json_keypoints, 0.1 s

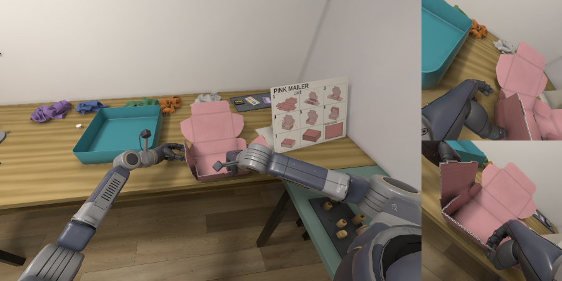R 501 -170 41, 0 0 -100, 100 6 0, 0, tips 15 38 123, 22 51 125, 6 51 123, -10 43 56, -22 42 51. L 625 8 53, -4 -92 -39, -94 -9 32, 81, tips 15 1 124, 24 -95 126, 7 -95 125, -10 -40 66, -21 -39 59. Base. Head -10 43. Camera 111 -14 603, 71 -13 -69, -18 -98 0
{"right": {"points": [501.3, -170.5, 161.1, 491.3, -170.7, 41.1, 511.3, -169.6, 41.1], "thumb": [15.0, 37.5, 122.6], "index": [22.1, 50.8, 124.7], "middle": [6.1, 50.9, 123.0], "ring": [-9.7, 42.5, 55.7], "little": [-22.2, 42.3, 51.0]}, "left": {"points": [630.3, 118.0, 100.7, 577.3, 3.2, 69.5, 672.7, 12.5, 37.2], "thumb": [15.3, 0.8, 124.5], "index": [24.1, -95.3, 125.6], "middle": [6.7, -95.3, 125.5], "ring": [-9.7, -40.4, 65.9], "little": [-21.1, -39.4, 59.3]}, "base": [0.0, 0.0, 0.000], "head": [-0.181, 0.758]}

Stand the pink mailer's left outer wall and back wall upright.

{"right": {"points": [502.0, -171.1, 150.8, 489.6, -171.3, 31.0, 509.6, -170.1, 30.6], "thumb": [20.7, 73.2, 102.7], "index": [18.9, 32.2, 115.3], "middle": [4.4, 35.3, 113.9], "ring": [-9.9, 42.0, 56.3], "little": [-21.9, 42.3, 51.0]}, "left": {"points": [645.4, 102.7, 88.0, 589.6, -10.9, 57.9, 684.6, -4.4, 25.4], "thumb": [17.0, -0.3, 124.7], "index": [24.0, -95.5, 125.6], "middle": [6.6, -95.5, 125.5], "ring": [-9.8, -40.4, 66.1], "little": [-20.9, -39.4, 59.3]}, "base": [-0.1, 0.1, 0.000], "head": [-0.182, 0.758]}
